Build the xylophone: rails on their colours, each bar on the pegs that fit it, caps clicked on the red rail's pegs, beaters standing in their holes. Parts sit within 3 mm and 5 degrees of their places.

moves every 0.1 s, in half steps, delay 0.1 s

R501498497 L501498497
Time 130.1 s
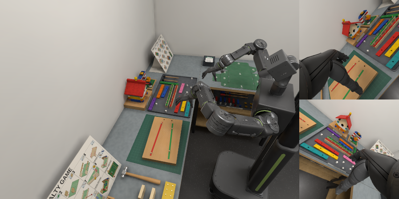C541 R598705540500600500411500546080t513490603i518589604m503590605r489590602l476588586e686657565 L542706470500600500589500454080t513510603i518411604m503410605r489410602l476412586e566654383

R501494497 L501494497
R502482499e498482501 L501482497e499484503
R502462499e498464501 L502464499e499464503
R502444499e498448501 L502444499e499448503
R501434497e497440499 L504434499e501442502
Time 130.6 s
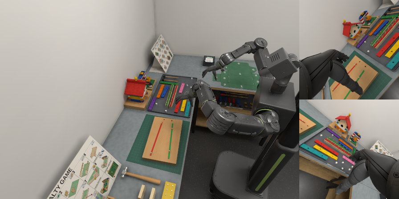C541 R598701540500600500411500546080t513490603i518589604m503590605r489590602l476588586e686655565 L542703470500600500589500454080t513510603i518411604m503410605r489410602l476412586e566652383

R501434497e499442498 L501434497e501442502
R501440497e497444499 L501440497e501446502
R502444499e498446501 L501444497e501448502
R502450499e498448501 L502448499e499448503
R502460499e496450501 L502460499e497452503
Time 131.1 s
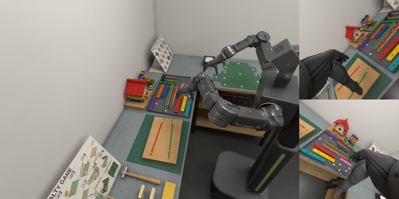C541 R598688540500600500411500546080t513490603i518589604m503590605r489590602l476588586e686643565 L542690470500600500589500454080t513510603i518411604m503410605r489410602l476412586e566640383

L502476499
hold
hold
R501496497
hold
hold
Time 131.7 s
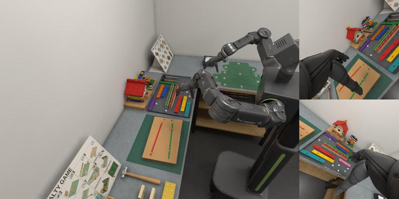C541 R598685540500600500411500546080t513490603i518589604m503590605r489590602l476588586e686637565 L542686471500600500589500454080t513510603i518411604m503410605r489410602l476412586e566634383

hold
hold
Ri501500500r500491501l500498501
Rm501500500r500464495l502480506
Ri502500500m502500500r502446473l505455497
Rr502455456l506448474
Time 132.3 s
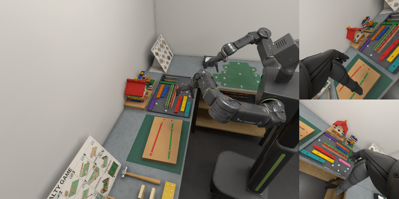C541 R598684540500600500411500546080t513490603i519589604m504590605r489568602l477577590e686637565 L542686470500600500589500454080t513510603i518411604m503410605r489410602l476412586e566634383

Rl504465460
hold
Rl500499486
Rr500500498l501500498
Rr500501497l500500498 L503496484501502502500
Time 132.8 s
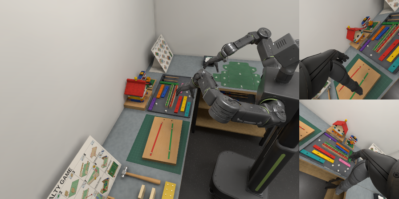C541 R598684540500600500411500546080t513489603i520589604m505590605r491533559l482532552e686637565 L542686470500600500589500454080t513510603i518411604m503410605r489410602l476412586e566634383

Rr500501497l501500498 L507492464503504503500
L512482433506508506500
Rl500500499 L518474401508514510500
Rr500500499 L522468375510518511500
L525466357511520513500
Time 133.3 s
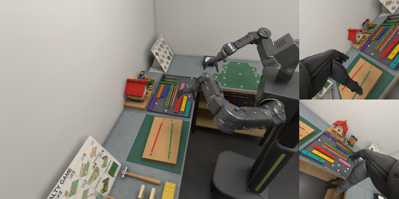C541 R598684540500600500411500546080t513489603i520589604m505590605r491534556l482532550e686637565 L544682456495600504585506448080t513510603i518411604m503410605r489410602l476412586e571639366

L525464351511520513500
L526464348511520513500
L526464347511520513500
L526462347511522513500
L528464346509522514500e616638429
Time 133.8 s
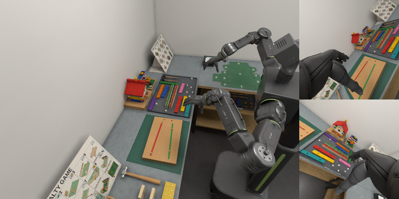C541 R598684539500600500411500546080t513489603i520589604m505590605r491534556l482532550e686637565 L548676428487598513576518438080t513510603i518411604m503410605r489410602l476412586e587656340

L528464346509522516500e613624453
L526466353511520513500e607600467
L524468362511520513500e603568475
L521472384508516510500e586536480
L517478410505512509500e565514487
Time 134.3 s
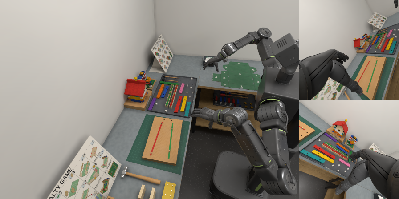C541 R598684539500600500411500546080t513489603i520589604m505590605r491534556l482532550e686637565 L552668396480595525563532429080t513510603i518411604m503410605r489410602l476412586e614682328

L512484441502508506500e541502491
R503500501
hold
L501496497500500500500
L502498499
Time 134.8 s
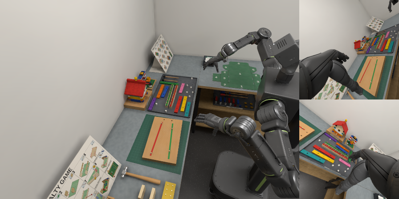C541 R598684539500600500411500546080t513489603i520589604m505590605r491534556l482532550e686637565 L553666389478594526559534427080t513510603i518411604m503410605r489410602l476412586e619683327

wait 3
R504498501 L504498501
hold
hold
L504498499
L504498499
hold
hold
B501501500
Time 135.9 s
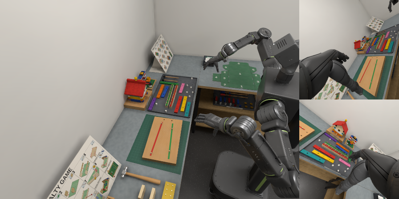C541 R598684539500600500411500546080t513489603i520589604m505590605r491534556l482532550e686637565 L554666389478594526560534427080t513510603i518411604m503410605r489410602l476412586e619683327

B505505500
B512513501
B520522501
B527531502
B533537502
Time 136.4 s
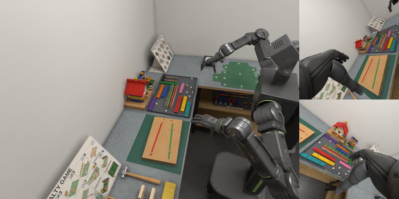C541 R588684535500600500411500546080t513489603i520589604m505590605r491534556l482532550e674637561 L544665385478594526560534428080t513510603i518411604m503410605r489410602l476412586e609683322

R494500496 B538542502
B541545502
B543547503
B543548503
B541546503
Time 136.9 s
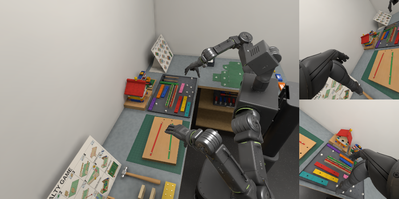C541 R558684524500600500411500545080t513489603i520589604m505590605r491534556l482532550e649637552 L515666373478594526560534428080t513510603i518411604m503410605r489410602l476412586e585683313

B537542502
B533537502
B528530502
B521522501
B513514500
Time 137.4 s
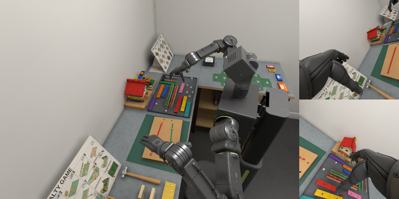C541 R531684513500600500411500545080t513489603i520589604m505590605r491534556l482532550e621637541 L489666361478594526561534429080t513510603i518411604m503410605r489410602l476412586e558683302

hold
hold
hold
hold
hold
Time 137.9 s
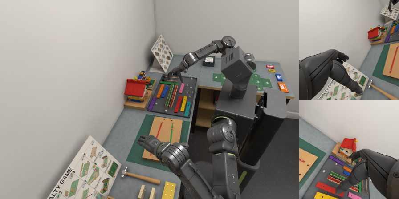C541 R529684512500600500411500545080t513489603i520589604m505590605r491534556l482532550e616637540 L488666361477594526561534429080t513510603i518411604m503410605r489410602l476412586e554683300

hold
hold
hold
hold
hold
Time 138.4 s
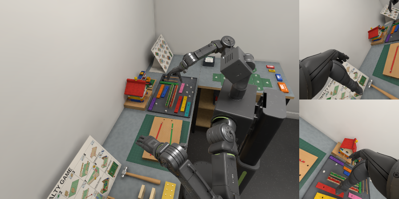C541 R529684512500600500411500545080t513489603i520589604m505590605r491534556l482532550e616637540 L487666361478594526561534429080t513510603i518411604m503410605r489410602l476412586e554683300

hold
E498500
E482502
E456505
E432508
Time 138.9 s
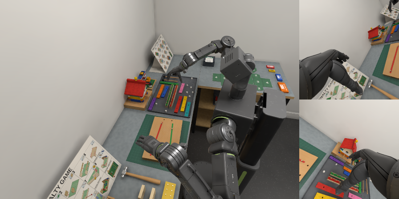C541 R528684512500600500411500545080t513489603i520589604m505590605r491534556l482532550e616637540 L487666361478594526561534429080t513510603i518411604m503410605r489410602l476412586e554683300

E427509
E444507
hold
hold
hold
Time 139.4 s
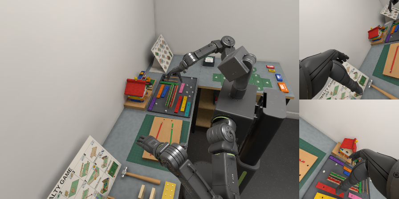C541 R528684512500600500411500545080t513489603i520589604m505590605r491534556l482532550e616637540 L487666361478594526561534429080t513510603i518411604m503410605r489410602l476412586e554683300

hold
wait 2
R500514517500498500500t500501500i500497501m500499500
R499534538500496500500t500506501i500491501m500493500
R493560568500492500500t500511501i500486501m500488500e520558520
R489582590500490500500t500515501i500488500m500488500e522578523
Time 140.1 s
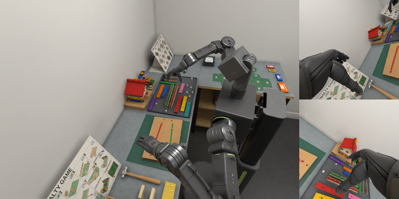C541 R528688516500600500410500543079t513493604i520583606m505586605r491534556l482532550e617641541 L487666361478594526561534429080t513510603i518411604m503410605r489410602l476412586e554683300

R489602606500488500500t500513500i500490500m500488500e523582521
R488614611501488502500t500512500i500489500m500488500e519578516
R487620614501488502500t500513500i500488500m500488500e511568512
R487622614501488502500t500508500i500490500m500488500
R487624614501488502500i500495500m500495500
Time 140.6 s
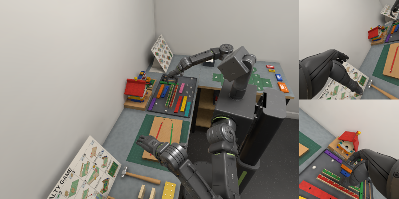C541 R525707535501600499407501536044t513510604i520566606m505569605r491534556l482532550e620654544 L487666361478594526561534429080t513510603i518411604m503410605r489410602l476412586e554683300

R488624611501488502500t500503500i500497500m500495500
R489622603501488502500t500503500
R491614589502490503500t500499500m500499500
R493604565502492503500t500508499i500495499m500495499r500500499l500501499
R497592542t500502500i500499500m500499500r500499500l500501500
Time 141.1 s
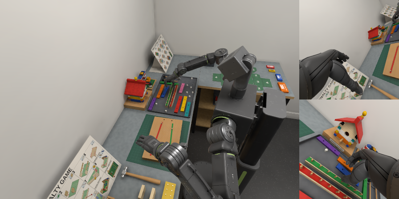C541 R522733557501600499404501528031t513517605i520560606m505561605r491534556l482532550e614662545 L487666361478594526561534429080t513510603i518411604m503410605r489410602l476412586e554683300

R498578524t500507499i500497499m500496499r500500499
R500564510t500499500i500502500m500502500r500500501
R501542504i500502500
hold
hold
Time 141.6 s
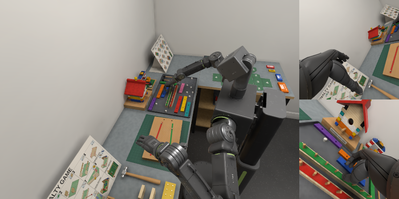C541 R522749563500600500403500526026t513520604i520559605m505559605r491534556l482533550e608668545 L487666361478594526561534429080t513510603i518411604m503410605r489410602l476412586e554683300

R502500499
Rr500500499
hold
R504508499
R510524497
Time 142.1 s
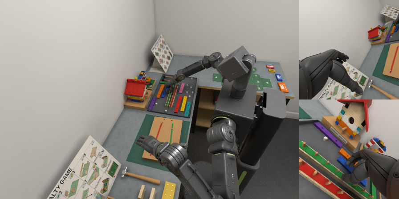C541 R522750563500600500403500526028t513519604i520560605m505560605r491534555l482533550e608669545 L487666361478594526561534429080t513510603i518411604m503410605r489410602l476412586e554683300

R515534496502500499500e502518499
R514538495e502524499
R507528500e499522498
R500518500
R491506502
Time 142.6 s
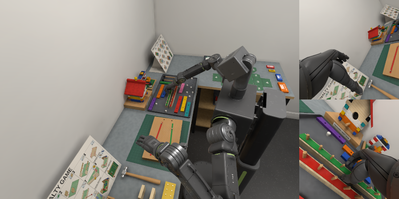C541 R523756563500600500403500526028t513519604i520560605m505560605r492534555l482533550e608672545 L487666361478594526561534429080t513510603i518411604m503410605r489410602l476412586e554683300

R487502502
R490502503
R496506501
R502510499
R504512499
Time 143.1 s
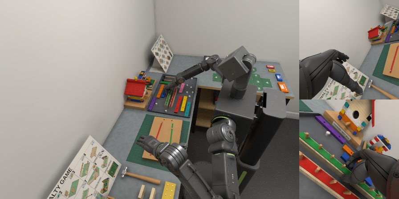C541 R522758563500600500403500526028t513519604i520560605m505560605r492534555l482533550e605673545 L487666361478594526561534429080t513510603i518411604m503410605r489410602l476412586e554683300

R503510500
hold
R502502499
hold
hold
hold
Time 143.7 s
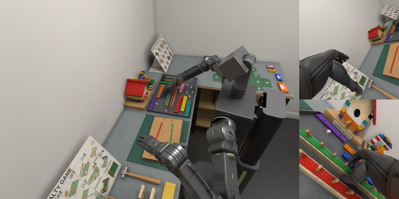C541 R522759563500600500403500526028t513519604i520560605m505560605r492534555l482533550e605674545 L487666361478594526561534429080t513510603i518411604m503410605r489410602l476412586e554683300

Rt501509500i498491500m498491500
hold
Rt501510500
Rt501512500i499494500m500495500
Rt501516498i499492499m500493499
Rt502519496i499489498m500490498
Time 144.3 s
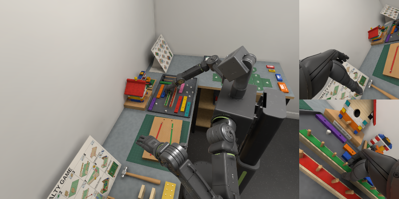C541 R522759563500600501403500526017t513524606i518554607m503554607r491534555l482533550e605674545 L487666361478594526561534429080t513510603i518411604m503410605r489410602l476412586e554683300

Rt502521494m501488497
Rt501519493
Rt501516494
hold
hold
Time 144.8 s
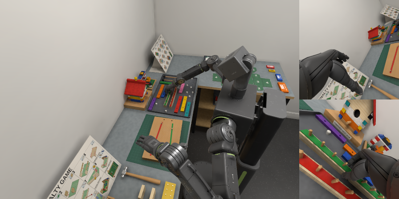C541 R522759563500600501403500526016t514523606i517553607m504552607r492534555l482533550e605674545 L487666361478594526561534429080t513510603i518411604m503410605r489410602l476412586e554683300

hold
R502476499
R502448499
R498416494
R498396484500498500500
R493392460e528460504
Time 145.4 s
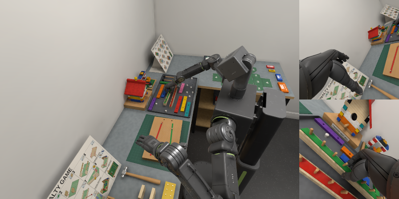C541 R521750563500600501403500526016t514523606i517552607m504552607r492534555l482533550e609670545 L487666361478594526561534429080t513510603i518411604m503410605r489410602l476412586e554683300

R484400432500496500500e520464500
R476422393e497468500
R468446362499494498500
R463464343
R462474334498494501500
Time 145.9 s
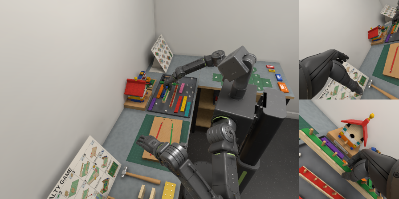C541 R518734547500600501403500524016t514523606i517552607m504552607r492534555l482533550e611665545 L487666361478594526561534429080t513510603i518411604m503410605r489410602l476412586e554683300

R461478333498494501500e426492490
R458480332498494501500e408492483
R452486334498492501500e392494475
R446492336500492500500e378500463
R438502339500492500500e369504450
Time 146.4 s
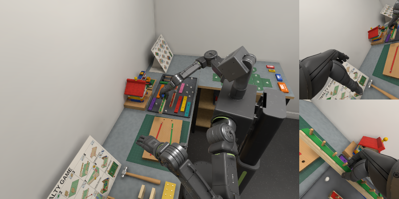C541 R508730513500600501402500520016t514523606i517552607m504552607r492534555l482533550e594663543 L487666361478594526561534429080t513510603i518411604m503410605r489410602l476412586e554683300

R437508340500492500500e366508437
R449512336498492501500e372518428
R470512335e386522423
R510514336498496501500e405520426
R547512341498496501500e419514428
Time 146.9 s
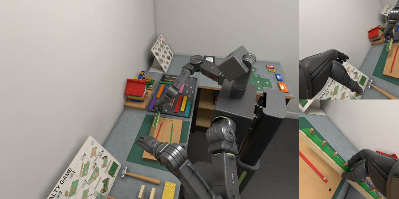C541 R496732479501600501401501514016t514523606i517552607m504552607r492534555l482533550e567665530 L486666361478594526561534429080t513510603i518411604m503410605r489410602l476412586e554682300

R575510350e426488423
R589510362e424458407
R585516382e431456407
R573524406500500500500e445484419
R552532436e462512439
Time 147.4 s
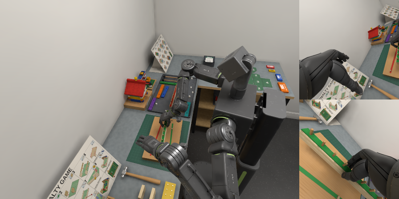C541 R509734447500600500401500513016t514523606i517552607m504552607r492534555l482533550e550662513 L487666361478594526561534429080t513510603i518411604m503410605r489410602l476412586e554683300

R534536462e476524461
R520540480e484532475
R512544489e491530484
R508544494
R505540496
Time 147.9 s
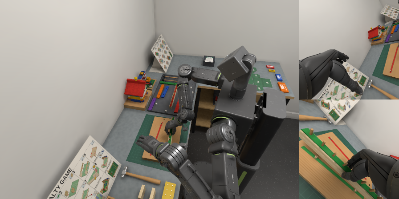C541 R516742438500600500401500513016t514523606i517552607m504552607r492534555l482533550e545666504 L487666361478594526561534429080t513510603i518411604m503410605r489410602l476412586e554683300

R503528500
R503514500
hold
hold
hold
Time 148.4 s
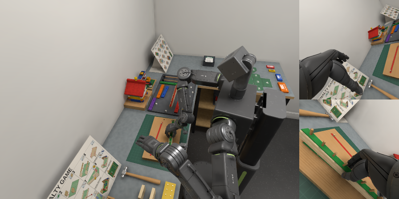C541 R516748438500600500401500513016t514523606i517552607m504552607r492534555l482533550e544670503 L487666361478594526561534429080t513510603i518411604m503410605r489410602l476412586e554683300

hold
R501500502501498502500
R501502504502498503500
R501504504505498504500
R501506504505498504500
R501508502
R501510502
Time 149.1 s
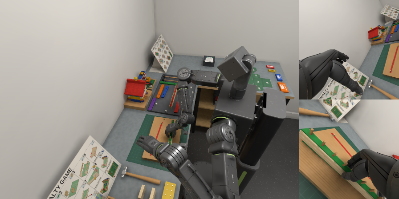C541 R516749438499600503401498511016t514523606i517552607m504552607r492534555l482533550e544671502 L487666361478594526561534429080t513510603i518411604m503410605r489410602l476412586e554683300

R501512502
R503512500
R503512500
R503512500
hold
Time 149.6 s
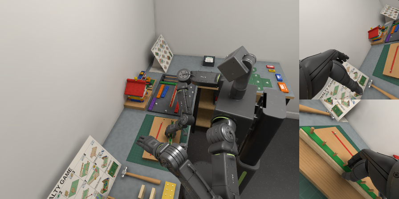C541 R515752438498600503401498511016t514523606i517552607m504552607r492534555l482533550e544673502 L487666361478594526561534429080t513510603i518411604m503410605r489410602l476412586e554683300

R503504500
hold
hold
Rt497487499i500510501m500511501
Rt497485497i500510500m500510499
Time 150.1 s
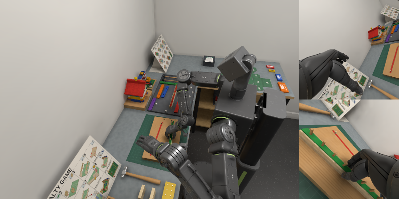C541 R516753438498600503401498511018t514522605i517553607m504552607r492534555l482533550e544674502 L487666361478594526561534429080t513510603i518411604m503410605r489410602l476412586e554683300

Ri499509500m501510499
Ri500506499m500507499
Rt499500500i500502499m500502499
Rt500505501i501500499m499500499
Rt500507501
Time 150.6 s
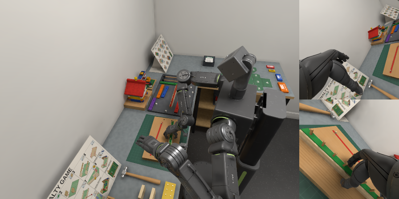C541 R516753438498600503401498511041t511509603i517563606m504563606r492534555l482533550e544674502 L487666361478594526561534429080t513510603i518411604m503410605r489410602l476412586e554683300

Rt500506501
hold
hold
Rt500501500
Rt500501500
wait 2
R503476500t502502500i502498500m502499500e498480501
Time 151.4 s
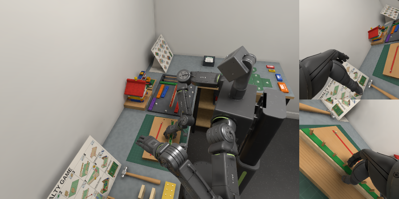C541 R516753438498600503401498511033t511516604i518562606m503562605r492534555l482533550e544674502 L487666361478594526561534429080t513510603i518411604m503410605r489410602l476412586e554683300

R502450503t502510499i502494499m502495499r500500499l501500499e500462507
R500422513t502503499i502497499m501498499r500500501l501499500e507440522
R494408532500502500500t501500500i501500500m500499500e520428540
R485414571500504500500r500500501e538418561
R475426608499506498500e560418580
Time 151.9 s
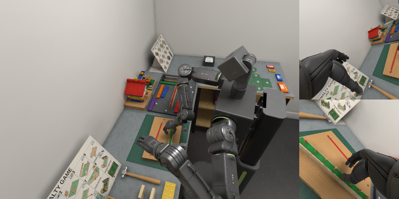C541 R515740441498600503401498512026t513520604i520559605m505560605r492534556l482533550e545665505 L487666361478594526561534429080t513510603i518411604m503410605r489410602l476412586e554682300

R468438638497508500500e581426596
R466448652497510500500e595442601
R472458660497510500500e605456594
R479468663499510498500
R491480666500510500500
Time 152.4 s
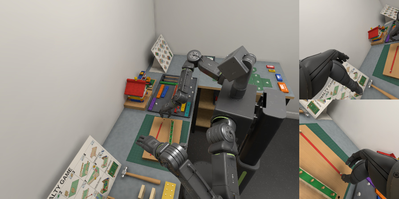C541 R508728474499600501402499518028t513519604i520560606m505560605r492534556l482532550e567650527 L487666361478594526561534429080t513510603i518411604m503410605r489410602l476412586e554683300

R501488666500510500500
R512500668498510501500e618528569
R521510669499510498500e621540562
R528518669499508498500e617552550
R531522666500508500500
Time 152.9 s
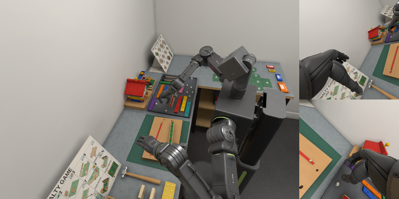C541 R509728505500600500403500524028t513519604i520560606m505560605r492534556l482532550e586653539 L487666361478594526561534429080t513510603i518411604m503410605r489410602l476412586e554683300

R533522665500508500500e593542525
R534522664500508500500e582532516
R546522660
R560526652
R577528637
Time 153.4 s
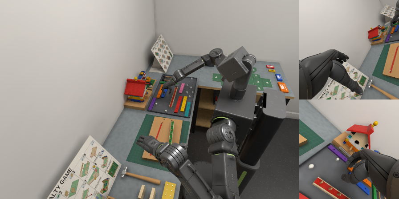C541 R517733540500600499404501529028t513519604i520560606m505560605r492534556l482532550e607661545 L487666361478594526561534429080t513510603i518411604m503410605r489410602l476412586e553683300

R585536619501498502500
R575548588
R557560560503498500500
R534566532
R516560515
